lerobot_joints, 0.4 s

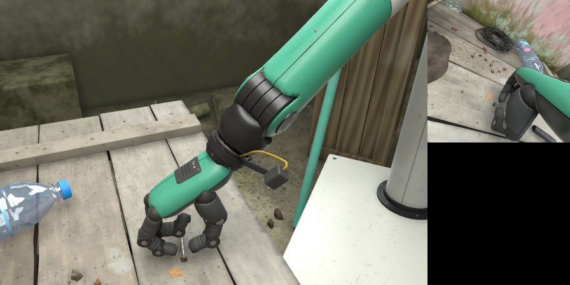R joints 41 10 39 -33 -16 44, 440 -328 7, 0 1 -100, 56 -83 -1, 5, tips 24 40 133, 27 77 135, 9 54 93. Camera 847 -80 504, -76 -37 -53, -43 90 0
{"j1.pos": 41.2, "j2.pos": 9.7, "j3.pos": 39.5, "j4.pos": -33.0, "j5.pos": -15.9, "j6.pos": 44.1, "grip.pos": 4, "thumb_x.pos": 24.4, "thumb_y.pos": 39.8, "thumb_z.pos": 133.0, "index_x.pos": 26.6, "index_y.pos": 76.6, "index_z.pos": 134.8, "middle_x.pos": 8.5, "middle_y.pos": 54.5, "middle_z.pos": 93.2}

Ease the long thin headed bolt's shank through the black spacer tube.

{"j1.pos": 41.3, "j2.pos": 11.8, "j3.pos": 34.5, "j4.pos": -39.5, "j5.pos": -13.5, "j6.pos": 50.8, "grip.pos": 4, "thumb_x.pos": 24.2, "thumb_y.pos": 39.6, "thumb_z.pos": 133.0, "index_x.pos": 26.5, "index_y.pos": 76.7, "index_z.pos": 134.9, "middle_x.pos": 8.5, "middle_y.pos": 54.5, "middle_z.pos": 93.3}
